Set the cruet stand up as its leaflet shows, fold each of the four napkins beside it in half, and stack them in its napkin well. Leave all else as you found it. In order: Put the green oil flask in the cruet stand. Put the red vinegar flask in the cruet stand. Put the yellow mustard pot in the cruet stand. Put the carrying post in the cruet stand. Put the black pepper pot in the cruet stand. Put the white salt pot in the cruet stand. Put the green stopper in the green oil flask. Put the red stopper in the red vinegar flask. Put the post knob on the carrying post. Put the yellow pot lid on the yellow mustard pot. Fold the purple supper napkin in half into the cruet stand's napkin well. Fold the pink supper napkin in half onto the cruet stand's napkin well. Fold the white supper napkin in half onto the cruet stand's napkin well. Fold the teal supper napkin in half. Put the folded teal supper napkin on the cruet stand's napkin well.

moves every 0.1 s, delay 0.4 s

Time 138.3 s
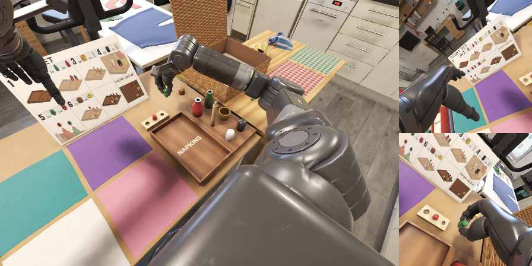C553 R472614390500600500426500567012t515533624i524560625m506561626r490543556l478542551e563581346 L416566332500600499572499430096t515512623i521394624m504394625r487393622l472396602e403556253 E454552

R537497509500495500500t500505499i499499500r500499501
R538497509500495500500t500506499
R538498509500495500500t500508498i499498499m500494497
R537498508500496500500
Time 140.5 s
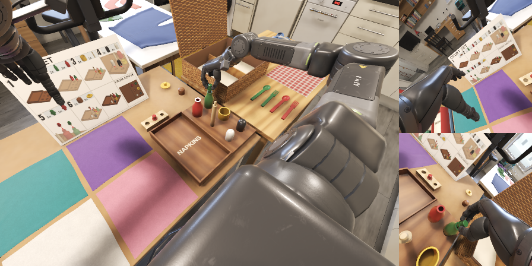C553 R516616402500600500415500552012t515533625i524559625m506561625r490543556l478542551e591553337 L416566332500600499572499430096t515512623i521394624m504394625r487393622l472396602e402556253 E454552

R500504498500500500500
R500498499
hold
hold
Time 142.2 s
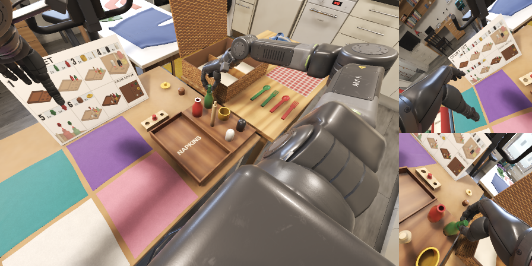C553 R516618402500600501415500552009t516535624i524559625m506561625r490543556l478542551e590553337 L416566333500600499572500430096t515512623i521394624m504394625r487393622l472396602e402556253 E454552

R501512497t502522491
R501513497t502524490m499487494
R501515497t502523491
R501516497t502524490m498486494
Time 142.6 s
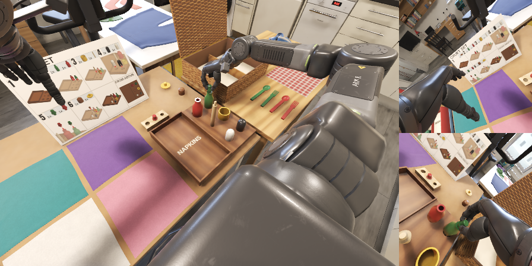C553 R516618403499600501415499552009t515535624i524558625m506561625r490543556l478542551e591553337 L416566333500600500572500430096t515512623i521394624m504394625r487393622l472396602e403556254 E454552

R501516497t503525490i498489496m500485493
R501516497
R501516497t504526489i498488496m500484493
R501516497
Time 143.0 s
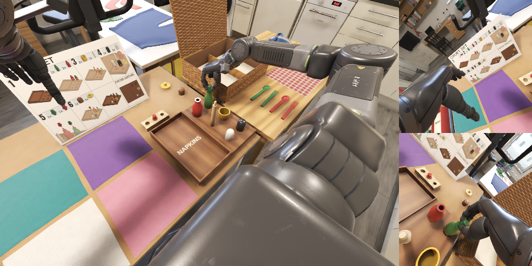C553 R516619403499600501415499552009t515536623i524559625m505561626r490543556l478542551e590553338 L416566333500600500572500430096t515512623i521394624m504394625r487393622l472396602e403556254 E454552

R501516497
R501517497t503524490i497489496m499485493
R501518497
R502519497
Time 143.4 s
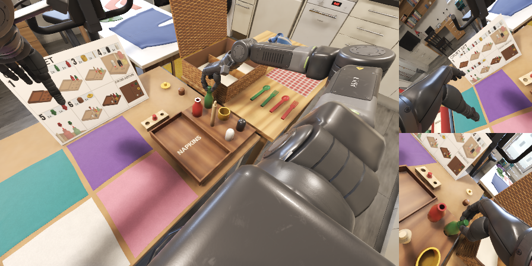C553 R516620403499600501415498552009t515536623i524558625m506562626r490543556l478542551e590554338 L416566333500600500572500430096t515512623i521394624m504394625r487393622l472396602e403556254 E454552

R502520497
R502521497
R502522497
R499501502500500500500t504526489i498489496m500485493
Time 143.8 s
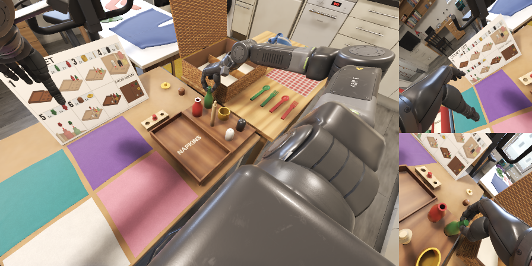C553 R516620403499600502415498552009t514536623i524558625m505561626r490543556l478542551e590554338 L416566333500600500572500430096t515512623i521394624m504394625r487393622l472396602e403556255 E454552

hold
hold
hold
hold
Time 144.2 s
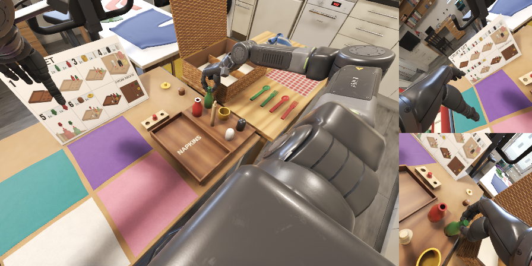C553 R516620403498600503415497552009t514535623i523558625m505561626r490543556l478542551e590554338 L416566333500600500572500430096t515512623i521394624m504394625r487393622l472396602e403556255 E454552

hold
Rt504524490
hold
R501500498t503523491
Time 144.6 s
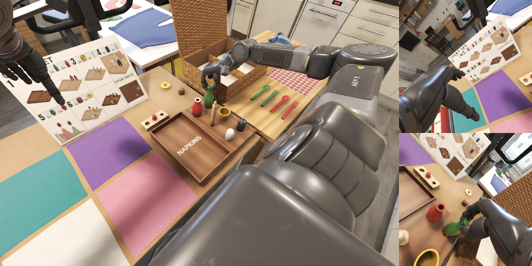C553 R516620403498600503415497552009t514536623i524558625m505562626r490543556l478542551e591553337 L416566333500600499572500430096t515512623i521394624m504394625r487393622l472396602e403555253 E454552

R501499496499500499500
R501498496498500498500
R501497496497500498500t503520493i498491497m500487494
R501496498t502515495i499493498m501489495r500500499
R500495498499500499500t502514495i499494498
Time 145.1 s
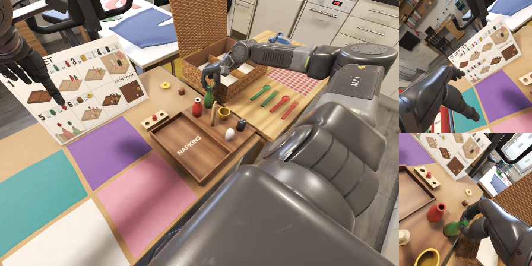C553 R516620402498600502415497552009t514536623i524558625m505562626r490543556l478542551e591553337 L416566333500600499572500430096t515512623i521394624m504394625r487393622l472396602e403556253 E454552

Rt502516494i498493497
Rt502518494m499488495
Rt503519493i498492497m499487494
R500498499
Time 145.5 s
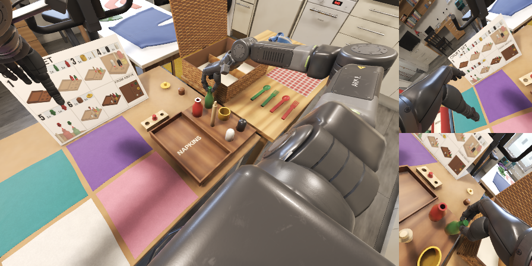C553 R516620401500600499415500553010t515535624i524559625m506562626r490543556l478542551e591553336 L416566332500600499572499430096t515512623i521394624m504394625r487393622l472396602e403556253 E454552

Rt502514495i499494498m500490495
hold
hold
R500500498t502515495m500489495
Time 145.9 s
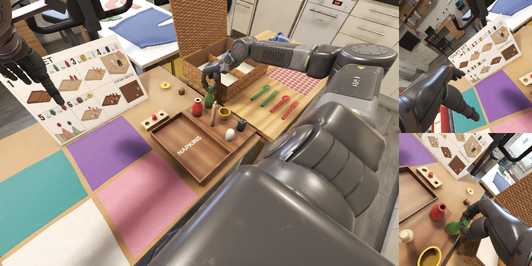C553 R516619401501600499415501552010t515535624i524559625m506562626r490543556l478542551e590553337 L416566332500600499572500430096t515512623i521394624m504394625r487393622l472396602e402556253 E454552

R500502498
R501503497
R501502497
R501504497500500500500t502517494i499493498
R501505498t502519493i498492497m500488494
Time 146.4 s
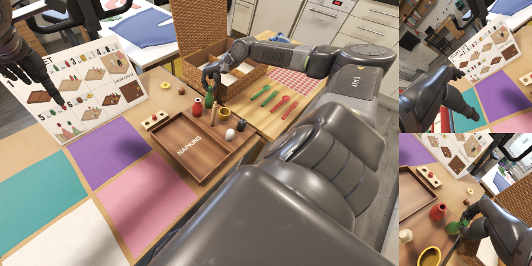C553 R516620401501600499415501552010t515535624i524559625m506562626r490543556l478542551e590554337 L416566332500600499572499430096t515512623i521394624m504394625r487393622l472396602e402556253 E454552

R501507497t502521492i498491497m500487494
R501508497t502522491m500486494
R502509497t502523491i498490497
R502511497
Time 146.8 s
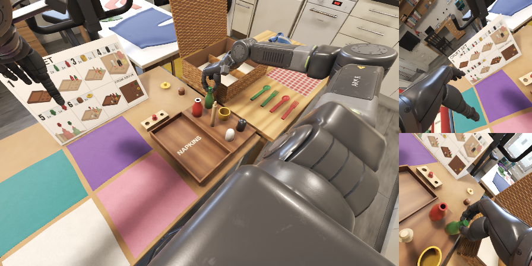C553 R516620402500600500415500553010t515535624i524559625m506561626r490543556l478542551e591553337 L416566333500600499572500430096t515512623i521394624m504394625r487393622l472396602e402556253 E454552

R502513496
R502514496
R502516496t503521491i498491496m499487494
R502517495
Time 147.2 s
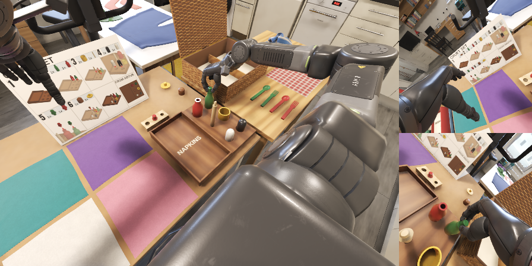C553 R516620402499600501415499553010t515535624i524558625m506561626r490543556l478542551e591553337 L416566333500600500572500430096t515512623i521394624m504394625r487393622l472396602e403556254 E454552

R503519495t502520492
R503519495t503525490i498489496m500485493
R503519495t504530487i498487495m500483492
Rt505531486
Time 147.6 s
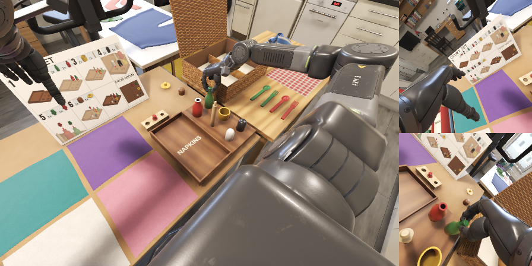C553 R516620402499600501415498553009t515535624i524558625m506561626r490543556l478542551e591553338 L416566333500600500572500430096t515512623i521394624m504394625r487393622l472396602e403556254 E454552

Rm500482492
Ri497487495
hold
R503519495
hold
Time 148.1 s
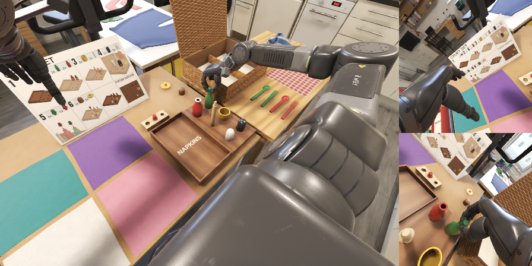C553 R516620402498600502415498553009t515535623i524558624m506561625r490543556l478542551e591552338 L416566333500600500572500430096t515512623i521394624m504394625r487393622l472396602e403556254 E454552

Rt504530487m500483492
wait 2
R502516496t504527488i498488496m499484493
R502512497t503526489i498489496
R501509497
R501506498t503525490m500485493
R500503499i498490496
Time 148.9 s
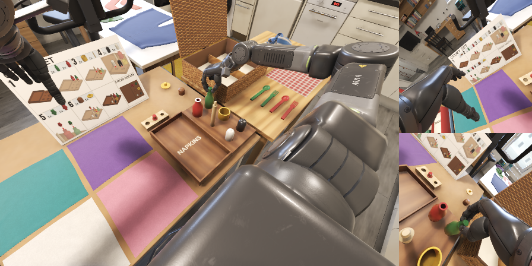C553 R516620402498600502415497553009t515535623i524558624m506562625r490543556l478542551e591552338 L416566333500600500572500430096t515512623i521394624m504394625r487393622l472396602e403556254 E454552

R500501499t502519493i498492497m500489495
R500500499t501507498i499497499m500496499
R500499498t500500499i500501500m499500500
Rt500499500i500501500m500501500
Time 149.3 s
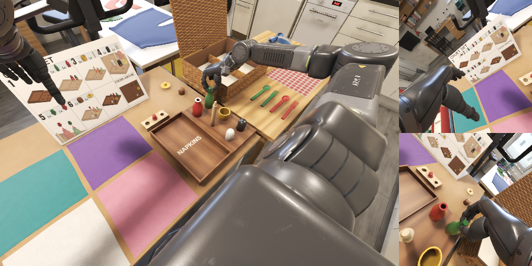C553 R516620402499600501415499553009t515535623i524558624m505562625r490543556l478542551e591552337 L416566333500600499572500430096t515512623i521394624m504394625r487393622l472396602e403556254 E454552

Rt500499500i500502500m500502500
Rt500498500i500502500m500503500
Rt500494500i500506500m500507500r500499501l500499501
Rt500491500i500509500m500508500r500499502l500500503
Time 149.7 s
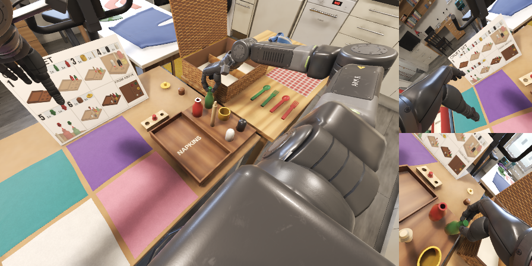C553 R516620401500600500415500553011t515534624i524559625m506562626r490543556l478542551e591553337 L416566333500600499572500430096t515512623i521394624m504394625r487393622l472396602e403555253 E454552

Ri500508501m501505500r500498506l500499504
Rt501496501i500504501m501501500r500499504l501497504
Rr500499506l501498505
Rr500499505l500500503
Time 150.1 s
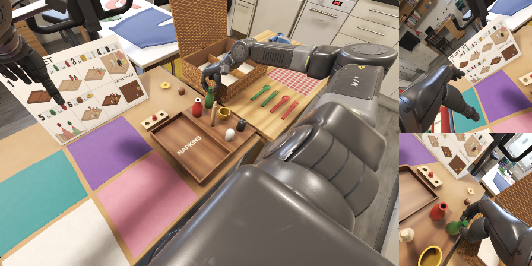C553 R516620401500600499415501552017t514531624i524562625m505565625r490543556l478542551e591553337 L416566332500600499572500430096t515512623i521394624m504394625r487393622l472396602e403556253 E454552

Rl500500503
Rr500500502
Rr500500501
R500497499t500498500i500502500m500502500l501500501
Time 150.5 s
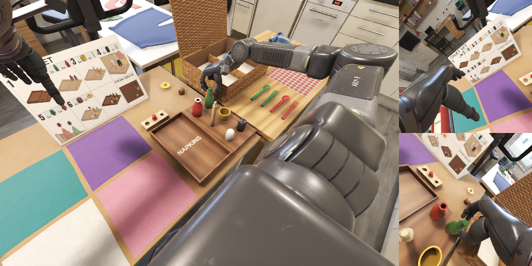C553 R516620401501600499415501552030t515524624i524569626m506570625r490541561l478539556e591553337 L416566332500600499572500430096t515512623i521394624m504394625r487393622l472396602e402556253 E454552

R500491499t500495500i500505500m500505500
R499484499
R497477498501500501500
R494475496
R483482492501501500500
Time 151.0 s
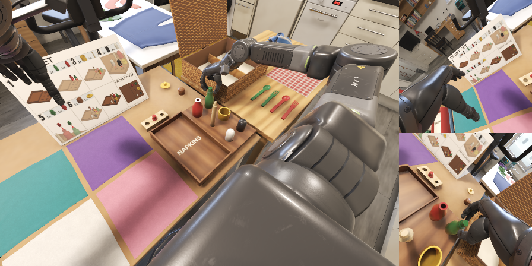C553 R516620401501600499415501552030t515524625i524569626m506570625r490540566l478539559e591553337 L416566332500600499572499430096t515512623i521394624m504394625r487393622l472396602e402556253 E454552

R472492489500503500500
R464499487500504500500
R461501487500504500500
R461501486500504500500
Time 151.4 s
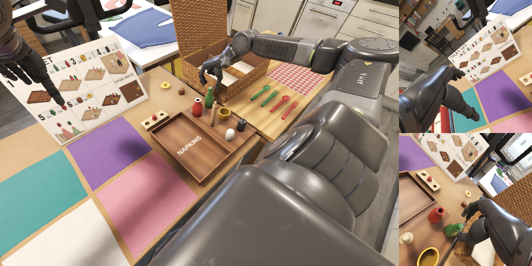C553 R515612401500600500415500553040t515519625i524574626m506574625r490540566l479539560e591549336 L416566332500600499572500430096t515512623i521394624m504394625r487393622l472396602e402556253 E454552

R461501486500504500500
R461501486501503500500
R461502486501503500500
R461503486500504500500
